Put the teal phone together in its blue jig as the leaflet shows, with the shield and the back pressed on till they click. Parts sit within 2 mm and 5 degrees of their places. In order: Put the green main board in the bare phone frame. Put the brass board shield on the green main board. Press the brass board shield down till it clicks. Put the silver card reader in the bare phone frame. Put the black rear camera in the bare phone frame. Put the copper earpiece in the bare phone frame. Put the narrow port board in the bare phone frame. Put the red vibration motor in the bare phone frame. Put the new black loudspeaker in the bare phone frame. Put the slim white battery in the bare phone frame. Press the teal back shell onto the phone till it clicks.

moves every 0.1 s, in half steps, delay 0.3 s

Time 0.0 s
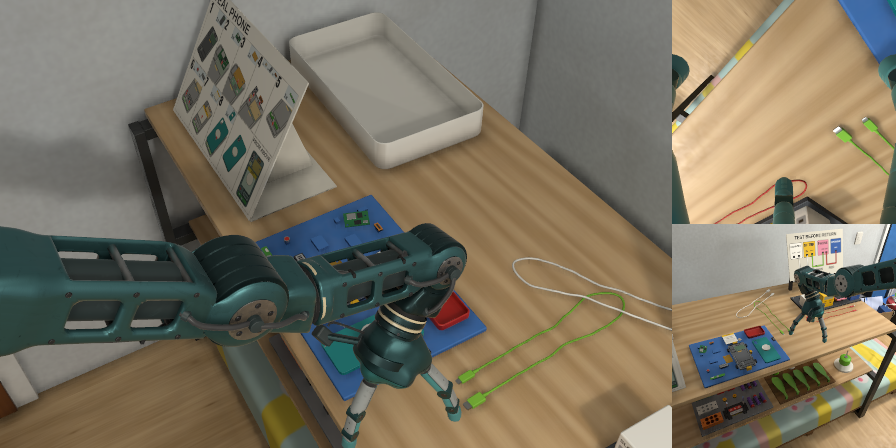C544 R505726391500600500571500571148t500416653i573542653m427542653e464645373

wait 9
R502498501501498498500
R519494507506490492500t500506500i495497500m505497500
R534486511508478483500t500512500i490494500m510494500
R533484507506476484500i490494500m510494500
R513492502502486493500t500509500i491495500m509495500
Rt500506500i491495500m509495500
Rt500505500i491495500m509495500
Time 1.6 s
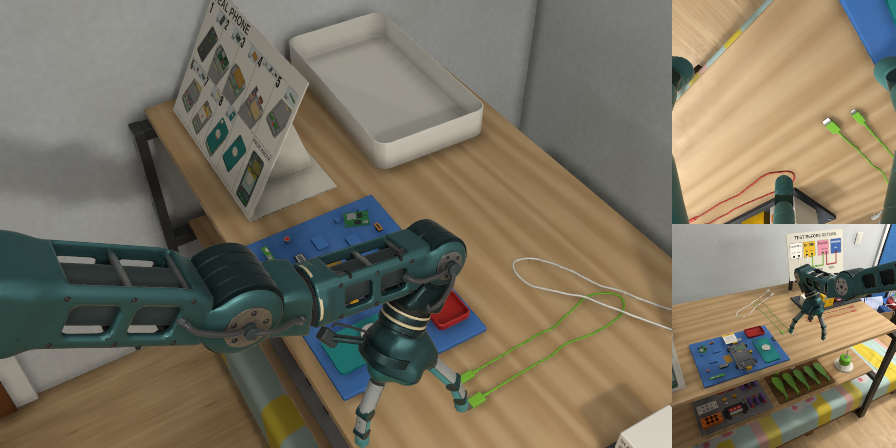C544 R509725393506600504564493576140t500422653i568539653m432539653e462648372

Rt500505500i491495500m509495500
R500500500t500507500i491495500m509495500
Rt500508500i490495500m510495500
Rt500508500i490494500m510494500
Rt500508500i490494500m510494500 B500500505
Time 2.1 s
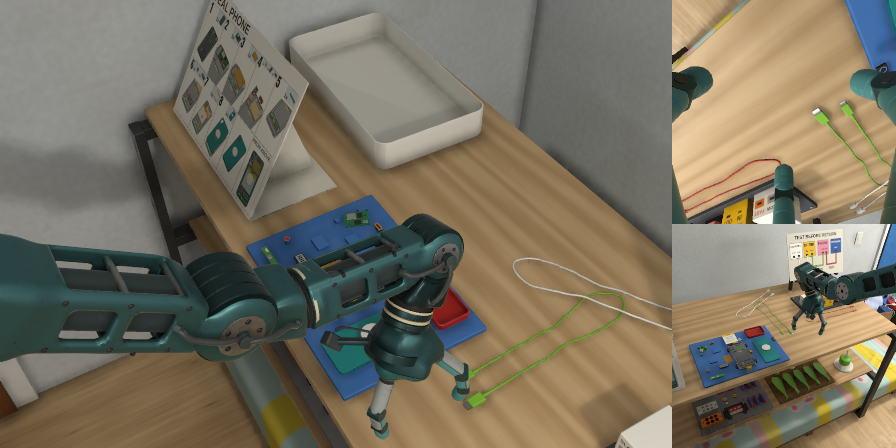C544 R511724393509599505559490580111t500433653i554531653m446531653e461649372

Rt500508499i490494495m510494495 B500500514
Rt500508499i490494490m510494490 B500500525
R499500502t500508500i490494486m510494486 B500500535
Rt500511496i495497493m505497493 B500500544
Rt500512492i496498493m504498493 B500500553
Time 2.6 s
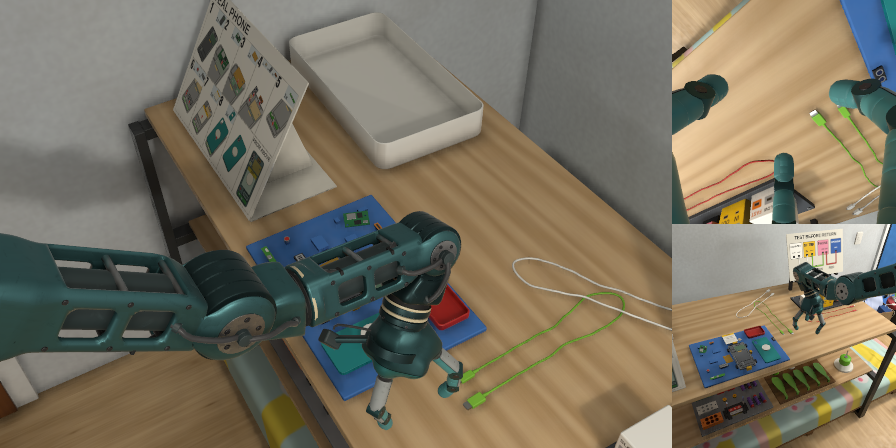C544 R510724395509599506558490581081t500445653i539523652m461523652e460649373

R499500502t500511489i497499496m503499496 B500500560
Rt500510489i499500499m501499499 B500500566
Rt500510496i493496496m507496496 B500500571
Rt500498502i500500499m500500499 B500500575
Rt500499499m500500499 B500500578
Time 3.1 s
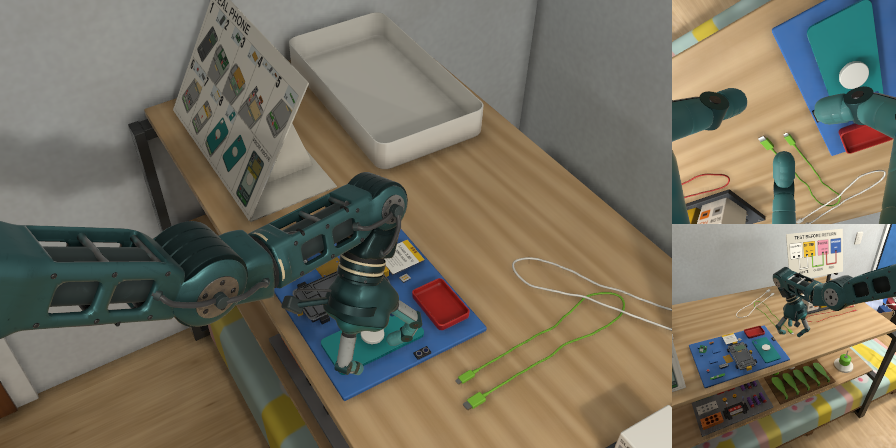C544 R496724415508599507543490590053t500462645i528516638m471516638e450649385

Rt500502497i497498498m503498498 B500500580
Rt500502494i501501500m499501500 B500500581
Rt500501497 B500500581
B500500578
B500500573
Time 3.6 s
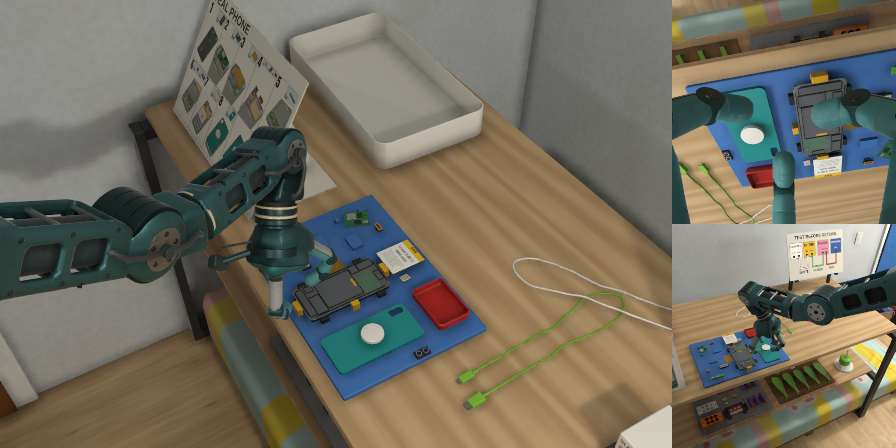C544 R465724442506599509516490598046t500467639i527515636m474515636e431649400

B500500567
B500500562
B500500556
B500500548
B500500538
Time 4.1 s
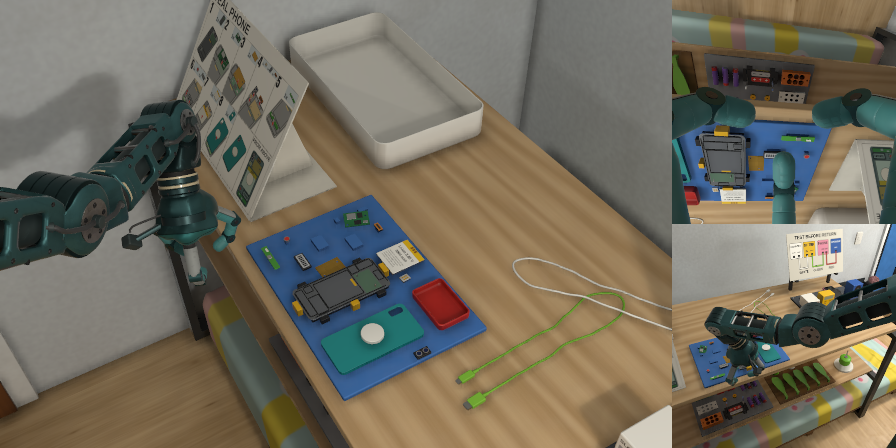C544 R429724458503599510488490599046t500468636i527516636m473516636e408649408

R502500499 B500500528
B500500518
B500500508
R504500499 B503500497
B509500485
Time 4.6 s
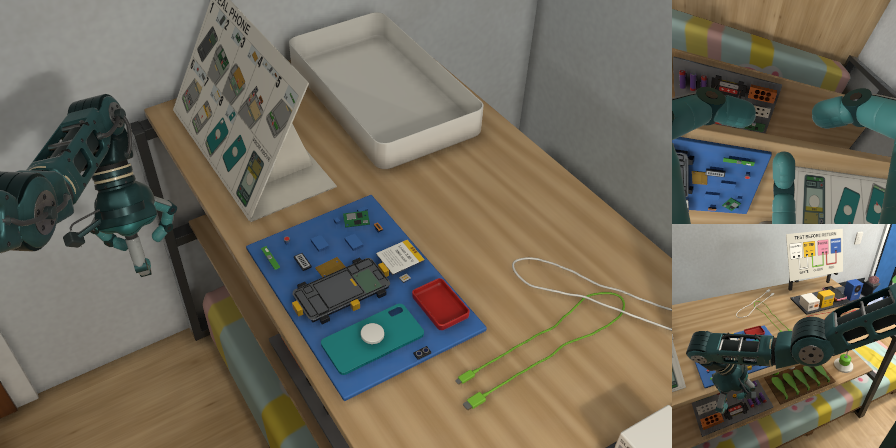C544 R406724463501599510472490595047t500468636i527516636m473516636e394649410

B516500471
B523499458
R502504506 B530499447
R503502503 B535498440
B538498433
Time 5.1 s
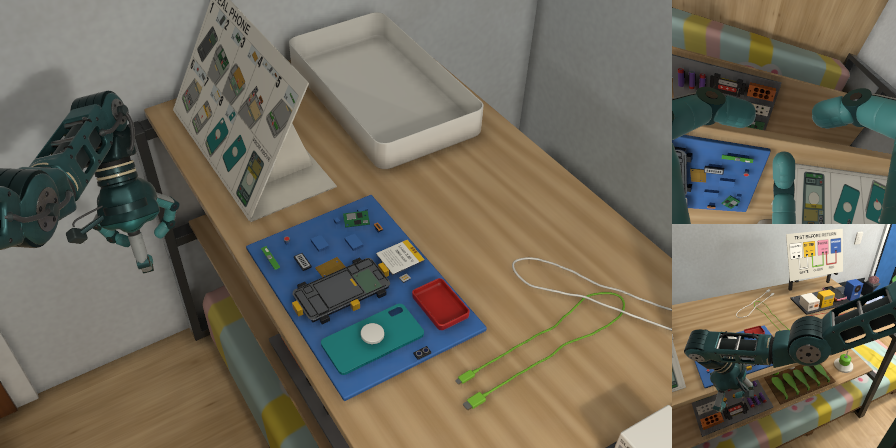C544 R410723465502599511474490596047t500468636i527516636m473516636e395649413

B542497427
R502500499 B544497424
B544497424
B543497426
B541497429
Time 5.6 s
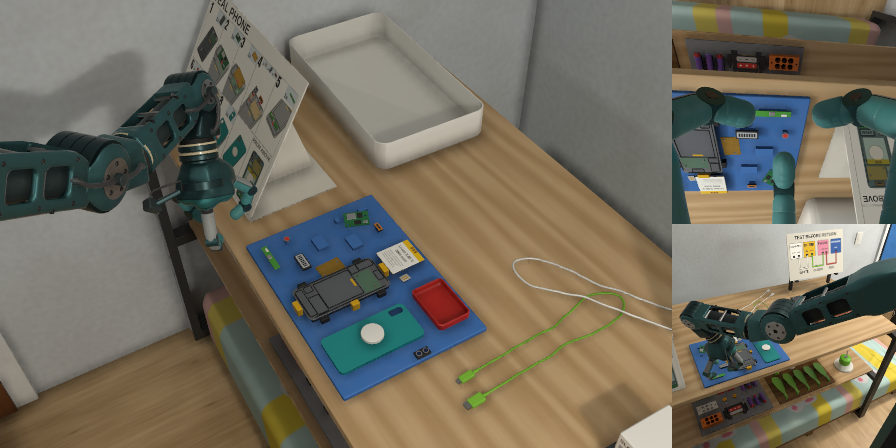C544 R441724476504599510497490599047t500468636i527516636m473516636e415649428

B538497434
B533498443
B528498453
B522499463
R498498499 B515499475
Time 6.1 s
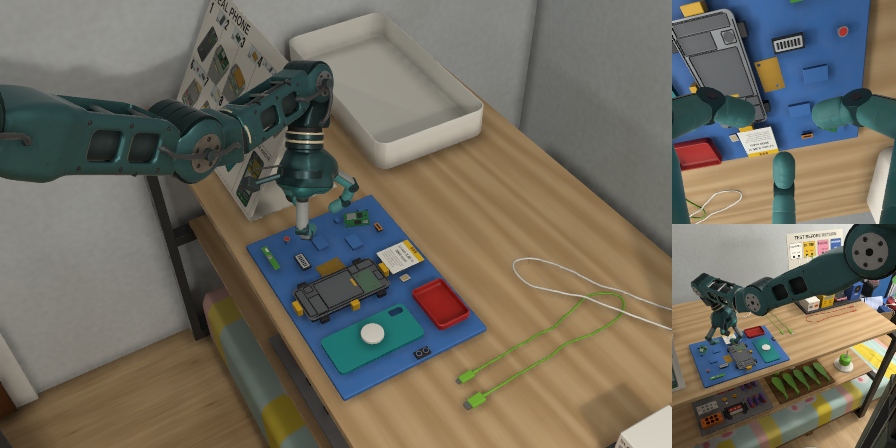C544 R481724479506599508525491596047t500468636i527516636m473516636e443649440

R496498499 B508499487
R496498499
R496498499
hold
hold
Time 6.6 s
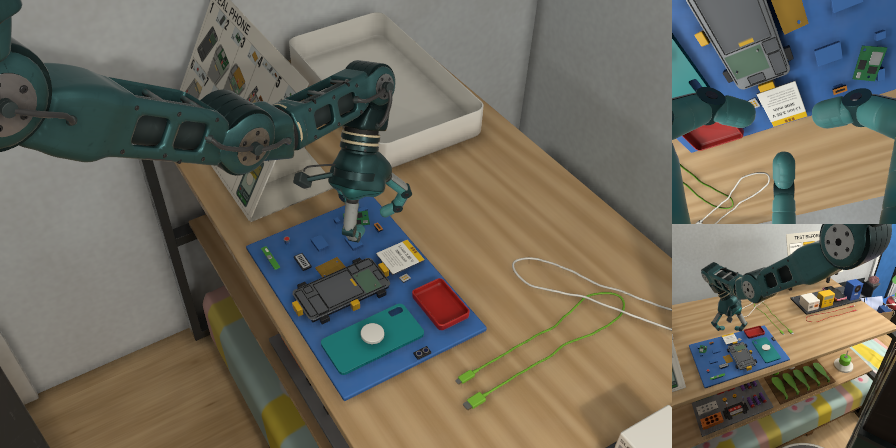C544 R499724477507599507536491593047t500468636i527516636m473516636e456649443

hold
hold
hold
hold
B500500500
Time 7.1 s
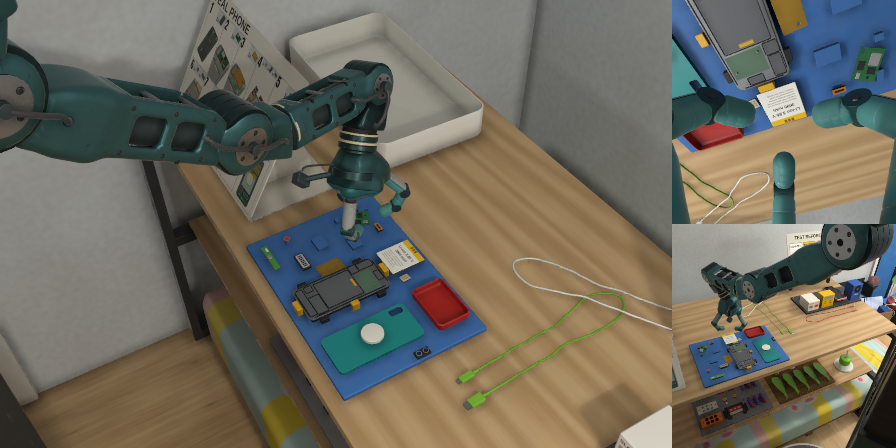C544 R498724477507599508536490593047t500468636i527516636m473516636e456649443

R500508500e500510500
R500524500e500524500
R500538500e500536500
R501548502e503536503
R501552502e503538503
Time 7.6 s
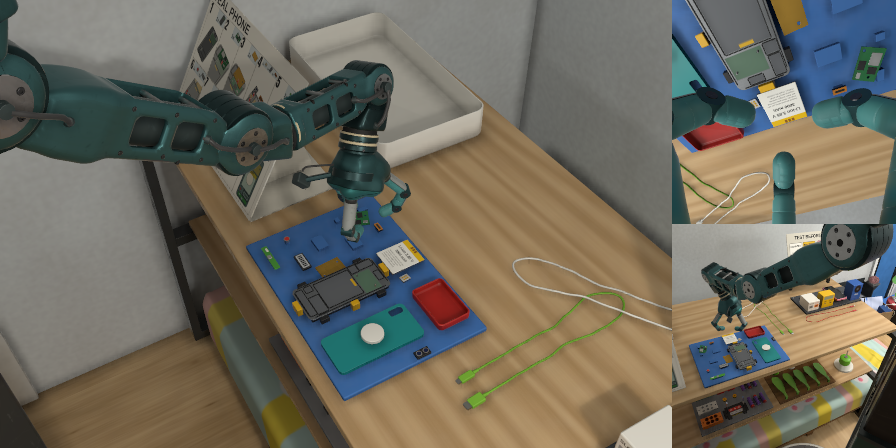C544 R498724477507599508536490593047t500468636i527516636m473516636e456650443

R500548500e501542502
R500544500e500542500
R500540500e500540500
R500536500e500540500
R500538500e500540500
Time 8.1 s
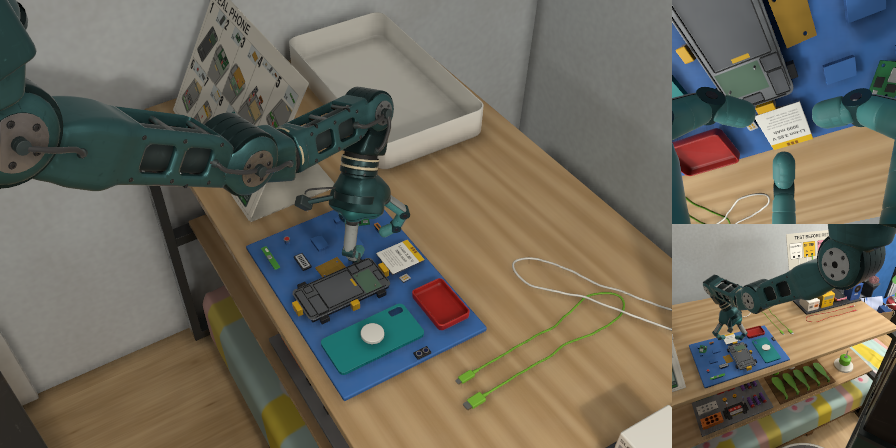C544 R498737477507599507536490593047t500468636i527516636m473516636e456660444

R500540500e500540500
R502538499e500540500
R502532499e498544499
R500520500e497540497
hold
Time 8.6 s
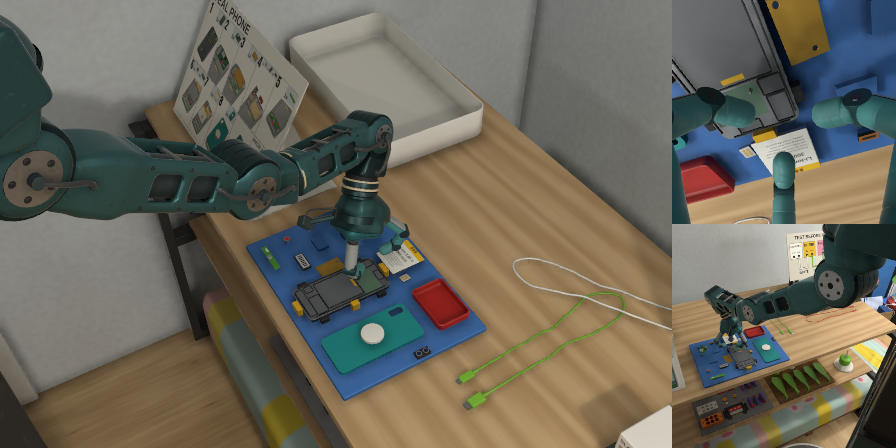C544 R498748477507599507536490593047t500468636i527516636m473516636e456671444

hold
Rt500499502
hold
Rt500498502
R502502506502498499500t500498502
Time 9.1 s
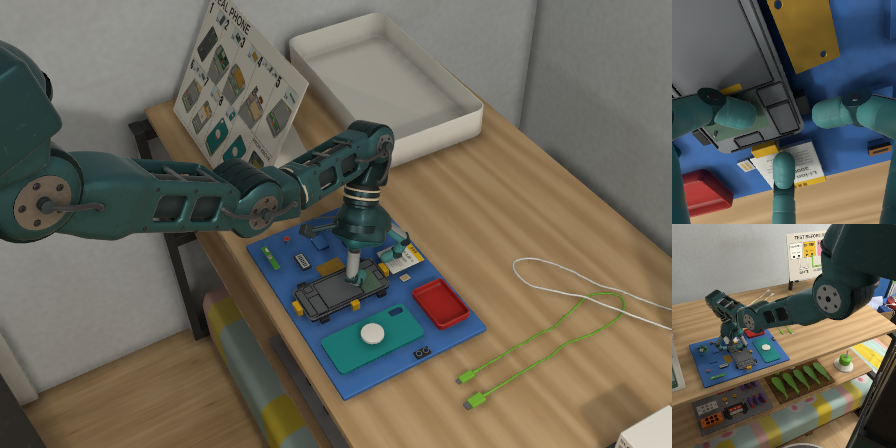C544 R499752477507599507536491593046t500469635i527516636m473516636e456678443

R510488514503492497500
R523468522503482495500t500499502
R535446527504464491500t500501500
R535438521501448489500
R521450500493438492500t500501499
R501466483488434495500
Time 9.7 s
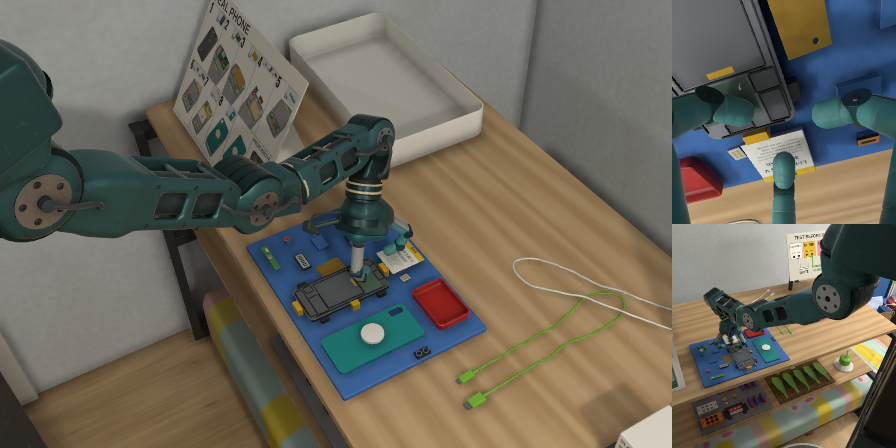C544 R501748479509599509530489595047t500467637i527516636m473516636e456676444

R482478474484434501500
R469484472481434508500
R462486476484432511500
R464486485488432510500
R475482499493432504500
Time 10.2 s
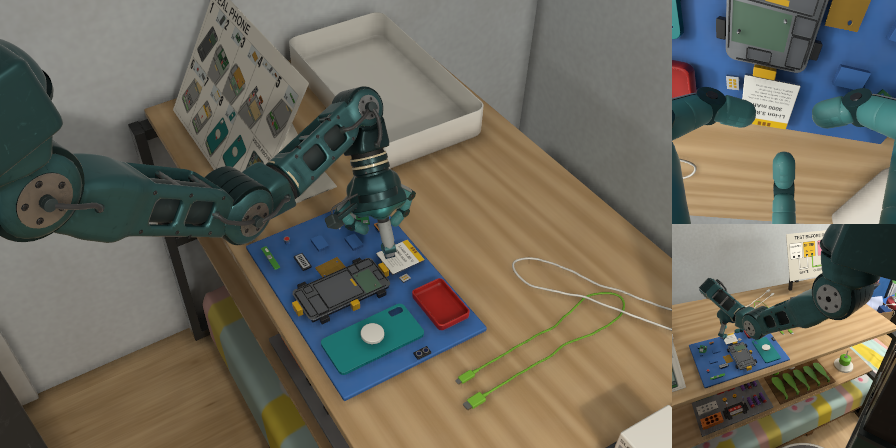C544 R504736479508599508474494596047t500468637i527516636m473516636e451682442

R482478511496432501500
R482478518498432501500
R481480520500438500500
R484484517500452500500
R489488512500470500500
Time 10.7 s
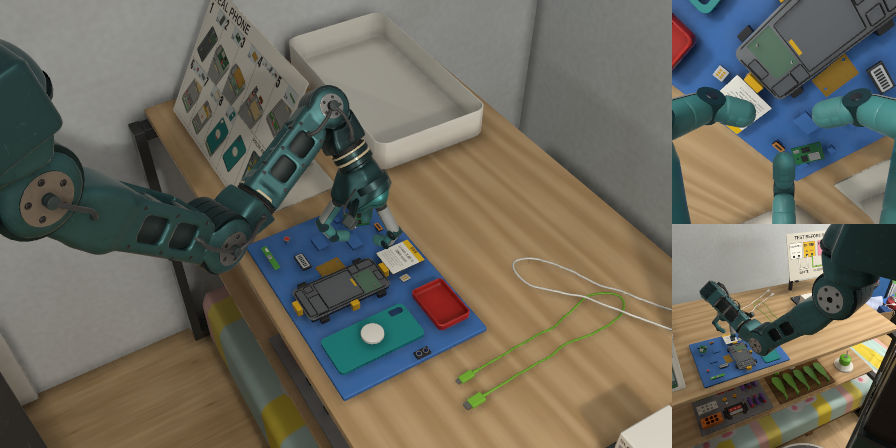C544 R497731476500600500421500562047t500468637i527516636m473516636e443691437

R495496506500486500500
hold
hold
R505510517500488500500
R509524539500470500500
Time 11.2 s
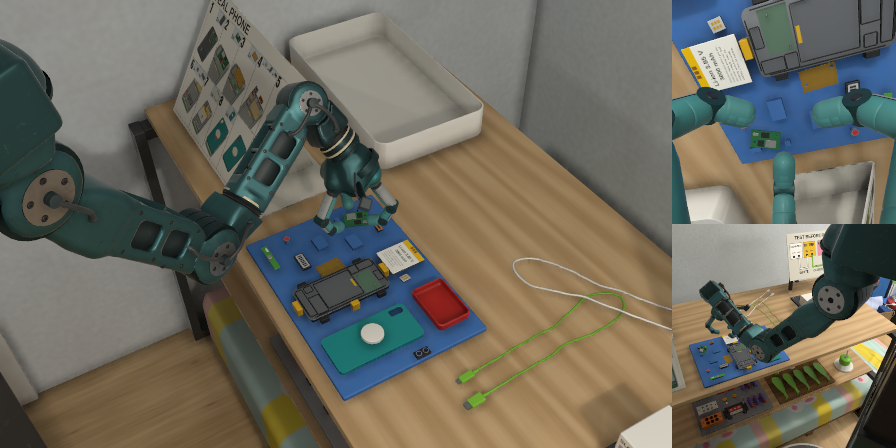C544 R493728480500600500404500528047t500468637i527516636m473516636e439694436

R515540564500450500500
R516554583502436499500
R512562590502430499500
R507566588502432499500
R503554568502446499500
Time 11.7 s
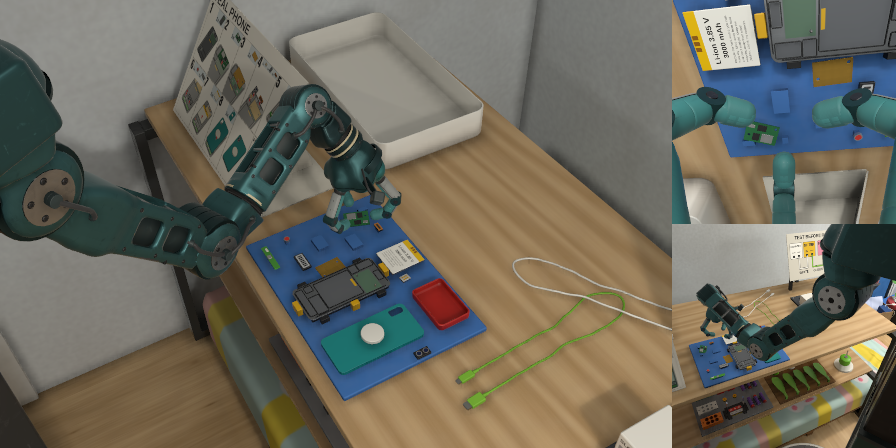C544 R495733488500600499400500507047t500468637i527516636m473516636e440692438

R499536546504464499500
R498518523504480499500
R500506506
hold
hold
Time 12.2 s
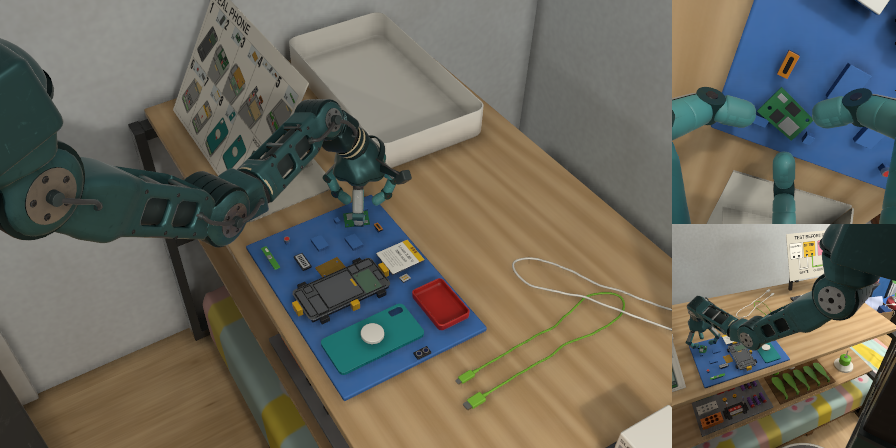C544 R496747508500600499410499455047t500468637i527516636m473516636e443685446

R501514502
R501528504
R501528502
R500522500
R500516500
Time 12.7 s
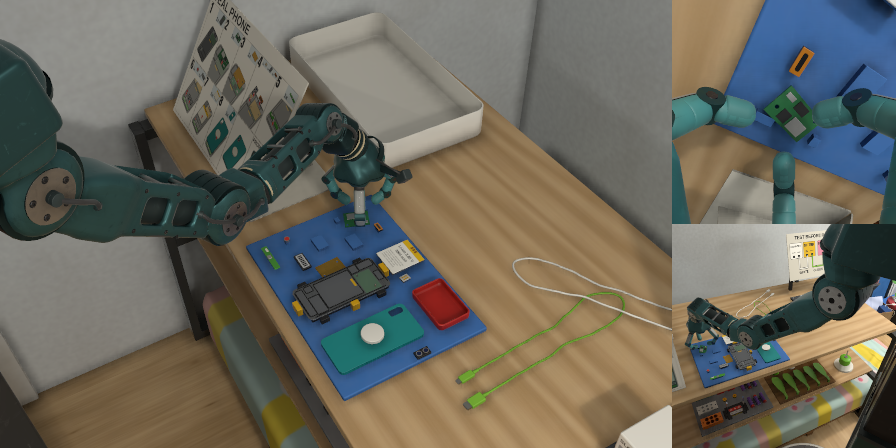C544 R496749509500600500412500453047t500468637i527516636m473516636e444684446

R500510500
R501506498
R504502493
R505500488
R505500488
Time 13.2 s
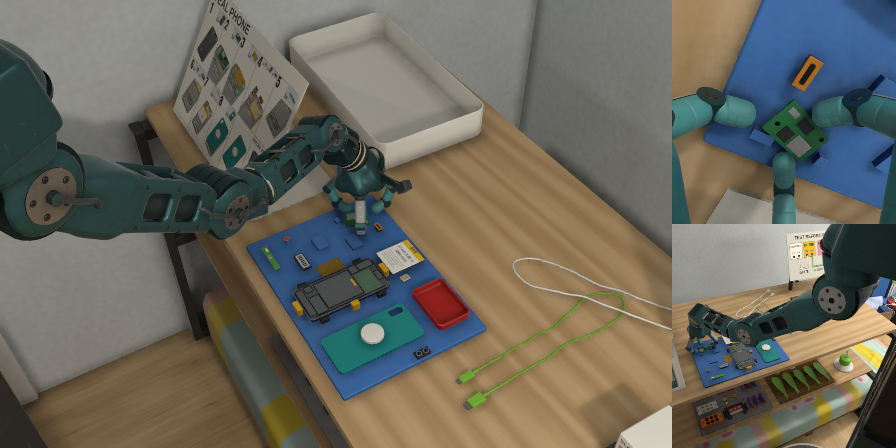C544 R496755509500600500412500453047t500468637i527516636m473516636e444683447

R505500490
R505500490
hold
R500500500
R497500505
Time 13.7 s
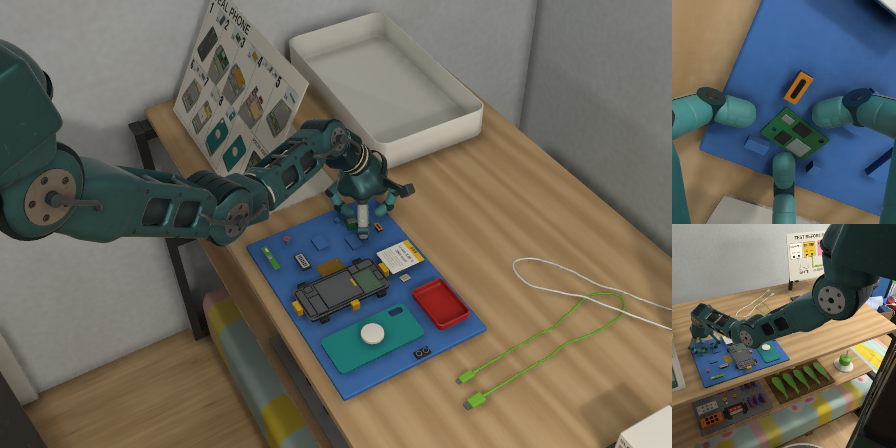C544 R498755506500600500412500453046t500468637i527516636m473516636e444684445

R496500507
hold
hold
hold
R499502498
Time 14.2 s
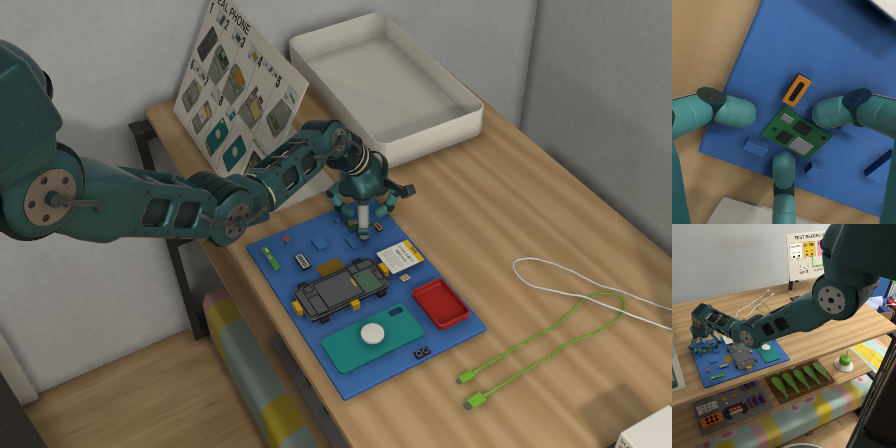C544 R498755506500600500412500453046t500468637i527516636m473516636e444684445

R498504499
hold
hold
Rt500504500i496498500m504498500
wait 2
Rt500505500i496498500m504498500
Rm504498500
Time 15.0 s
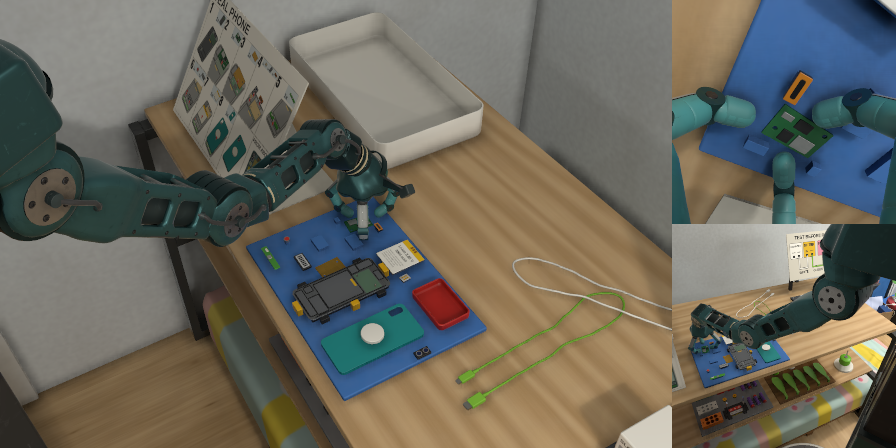C544 R498755507500600500412501453046t500469636i527516636m473516636e444684445

Ri496498500
Rt500503500i500500501m500500501
Rt500503500
Rt500503500
Rt500503500
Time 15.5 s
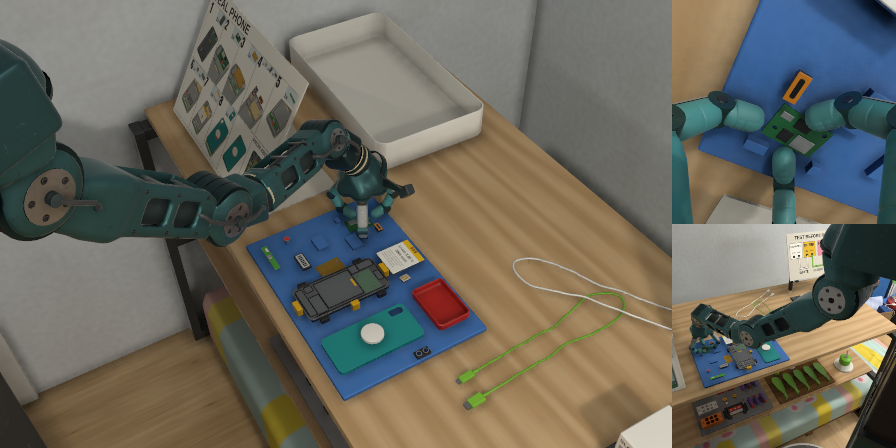C544 R497755507500600500412501453035t500475636i523513636m478513636e444684445

Rt500503500
Rt500503500
Rt500503500
Rt500503500
hold
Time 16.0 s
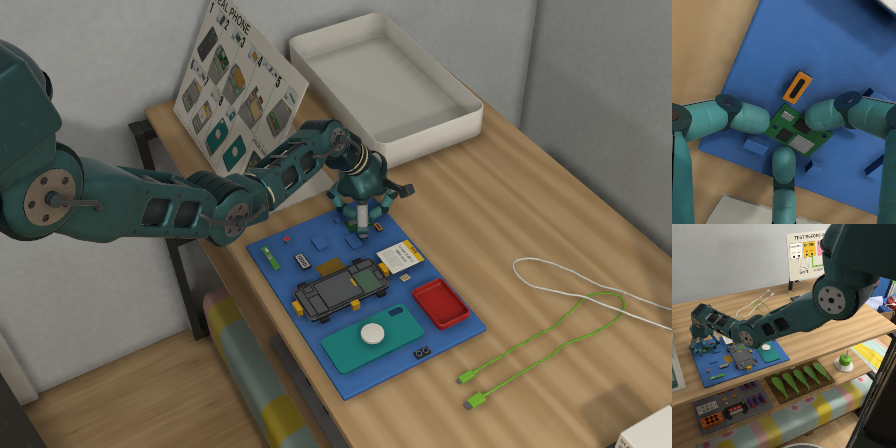C544 R497755507500600500412500453032t500480636i523513636m477513636e444684445

Rt500499499i498499499m502499499
Rt500500499i495497498m505497498
hold
Rt500501499m505497498
hold
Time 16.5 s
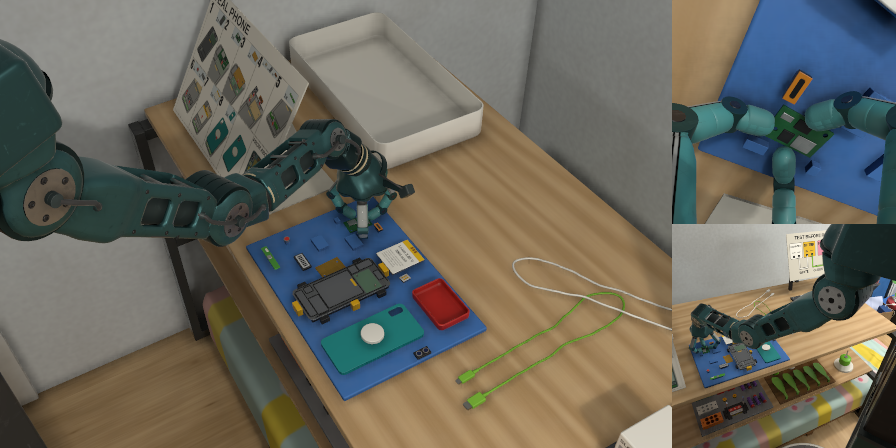C544 R497755507500600500412500453030t500483636i523513636m478513636e444684445

hold
hold
R500500500
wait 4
R500498500
R500492500
R500486500i495497497
R500482500m505497497
R505474494500508500500
R508468483500518500500
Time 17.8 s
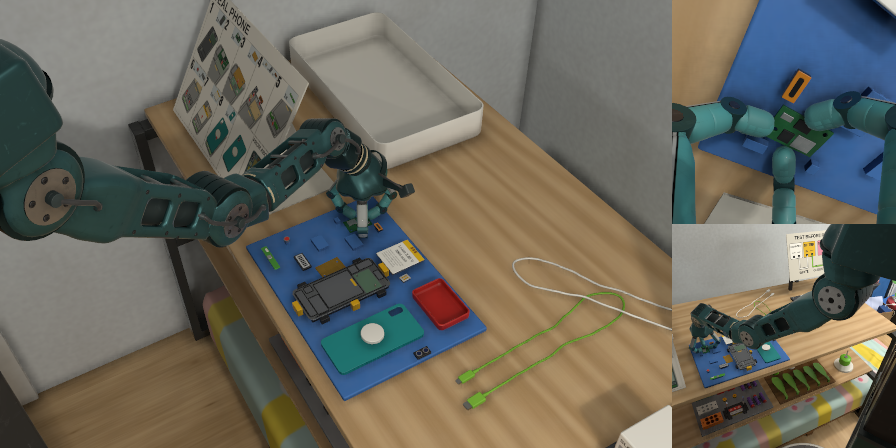C544 R497754506500600500412500453029t500483635i522513637m478513637e444685445

R517474460500540500500
R523486437500562500500
R522494427500570500500
R516498427498572501500
R509500424498574501500
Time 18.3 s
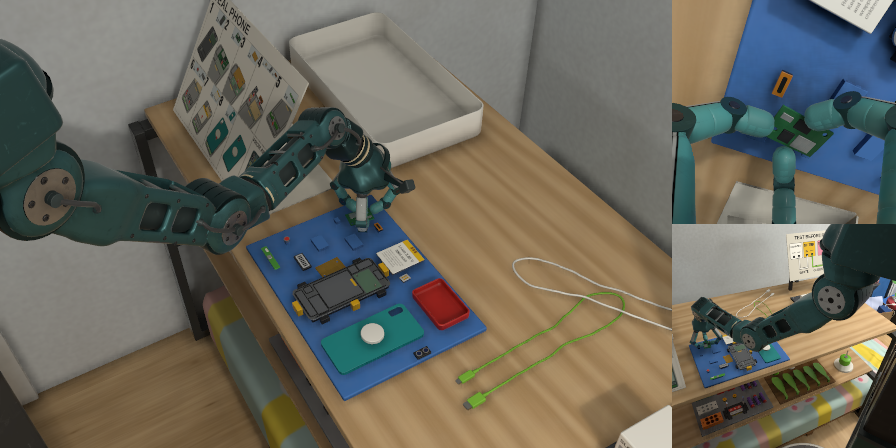C544 R499748502500600501406500467029t500483635i522513637m478513637e444687443

R503498426498574501500
R498498428498572501500
R494498431498572501500
R489500434498572501500
R485504440499570502500
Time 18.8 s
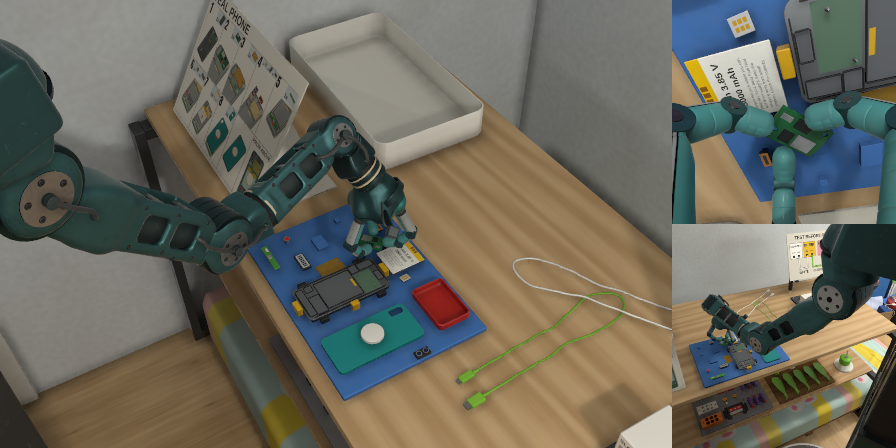C544 R503747482500600501406500534029t500483635i522513637m478513637e444691437

R485512456499552502500
R491520476498532501500
R495518489498514501500
R497510497
R500506500t500499500
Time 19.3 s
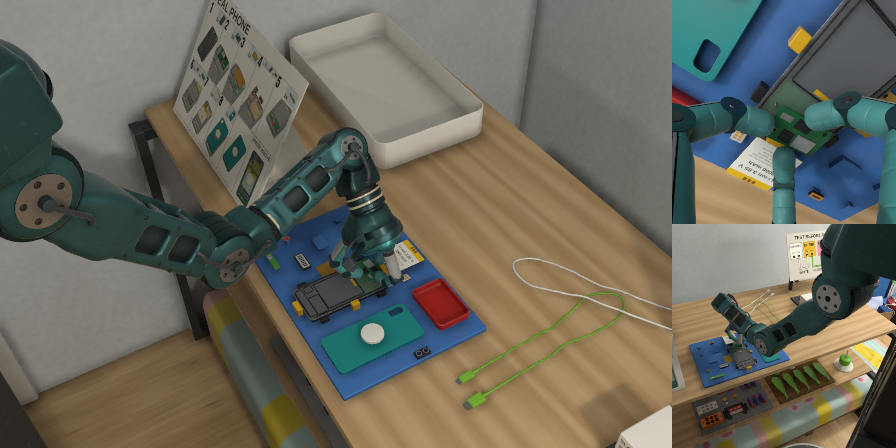C544 R501748466500600501443500582029t500483635i522513637m478513637e445693433

hold
Rt500500499
hold
Rt500501500
hold
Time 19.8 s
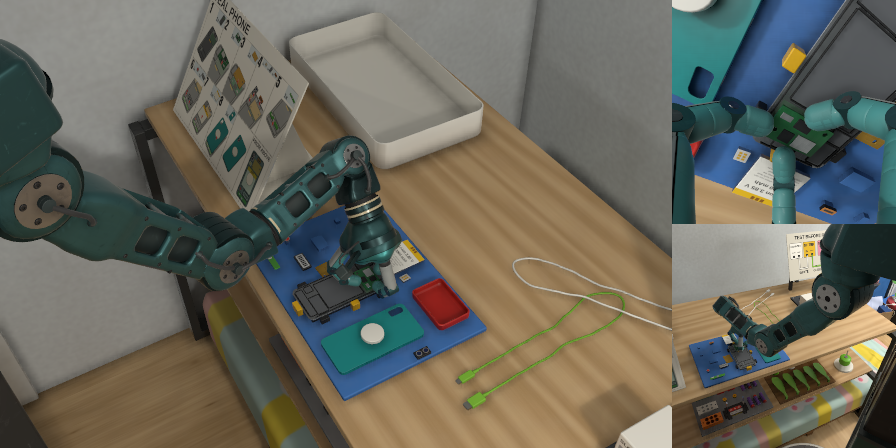C544 R500751464500600500448500586030t500482635i522513637m478513637e445693432

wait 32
R498502501
R498506501
hold
hold
hold
hold
Rt500499500i496498498m504498498
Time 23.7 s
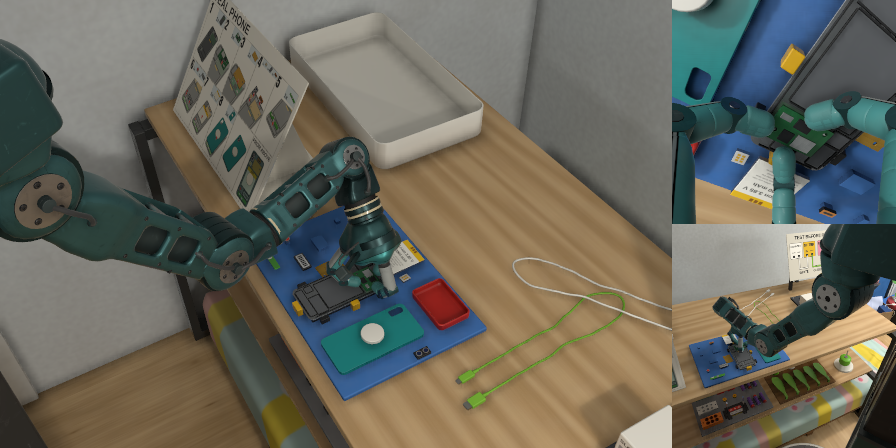C544 R500751465500600500448500586029t500483635i522513637m478513637e445693432

Rt500495501i498499499m502499499
Rt500490502i501501500m499501500
Rt500490502i502501500m498501500
Rt500493501
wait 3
R500498500
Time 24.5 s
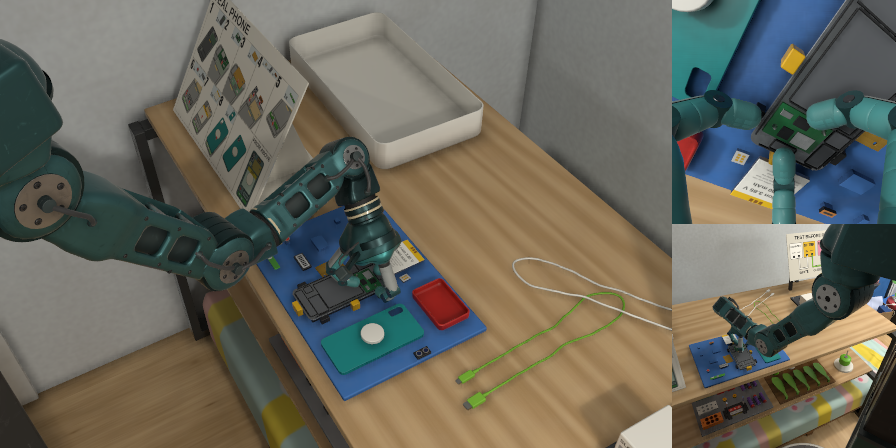C544 R500751465500600500448500586039t500472637i524514637m476514637e445693432

R500494500
R500484500
R500472500
R500468500
R500472500
R500482500
hold
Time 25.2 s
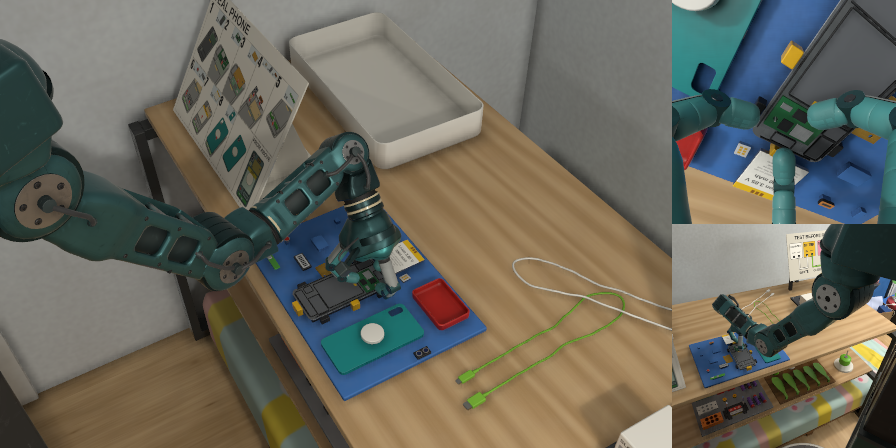C544 R500748465500600500448500586040t500472637i524514637m476514637e445693432

hold
hold
R493496504500490500500t500496500i504502500m496502500
R486494508500478500500t500492506i509505508m491505508
R477492515500464500500t500486515i510506513m490506513
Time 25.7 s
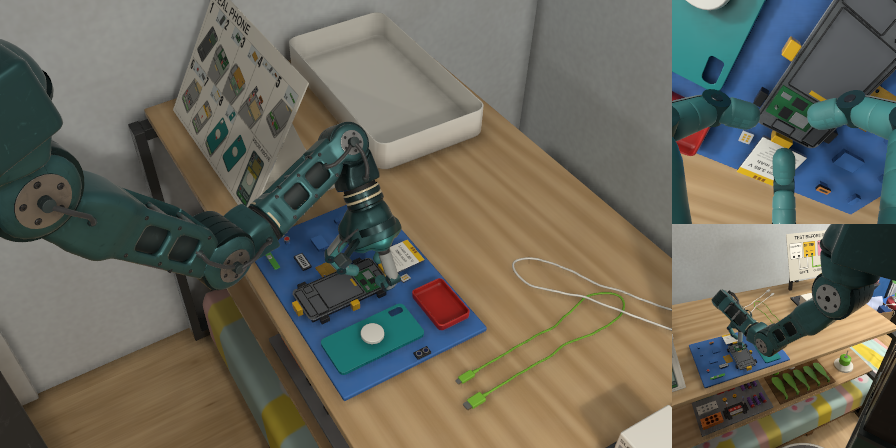C544 R500744465500600500448500586040t500472637i524514637m476514637e445693433

R471490521501452502500t500486514i513507514m487507514
R464492527502446506500t500490509
R463494530503444512500
R461498530504446513500
R459502531504446515500
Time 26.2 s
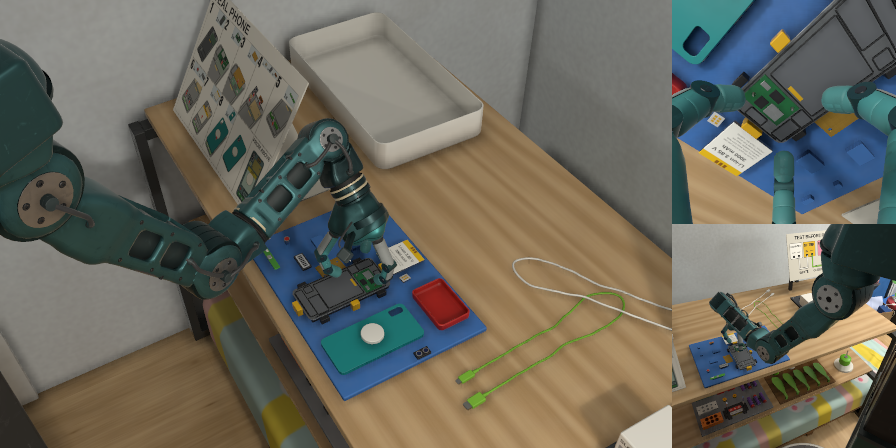C544 R494742468499600500425499566070t500456651i537522650m463522650e440696431

R453504532506446515500
R453506532508450514500
R462506526508462514500
R474504518506474513500
R488502510505486509500
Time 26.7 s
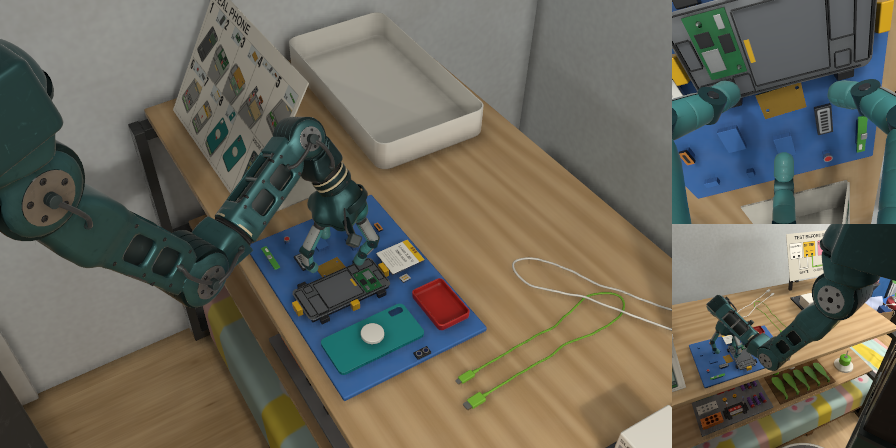C544 R482742477486599500403486520076t500454652i540523652m460523652e435698430

hold
R499500498500500500500
hold
R500500500
R500502500
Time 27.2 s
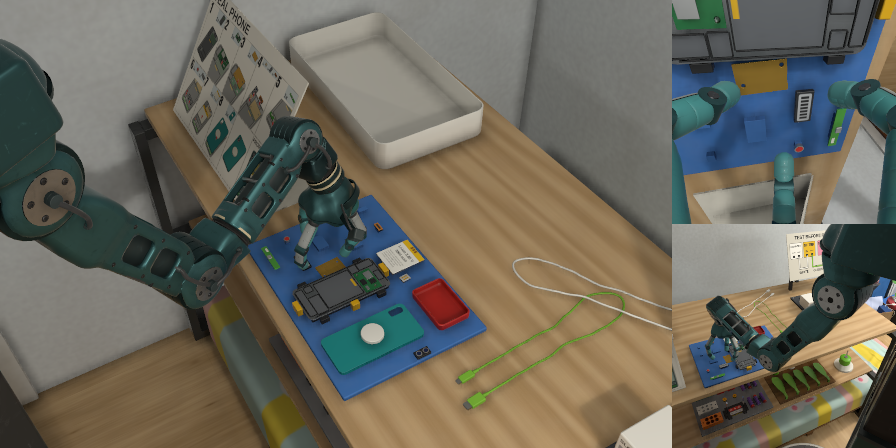C544 R477743480478598501402478503076t500454652i540523652m460523652e434699429

R500512500
R500522500
R500522500
R500518500
R500512500
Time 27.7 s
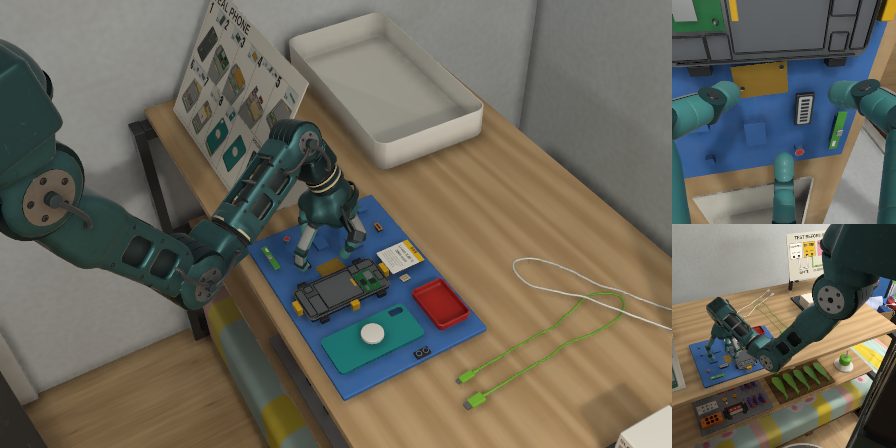C544 R477744480478598501402478503076t500454652i540523652m460523652e434699429

R500508500
R497504497
R494500493
R491500490
R490500488
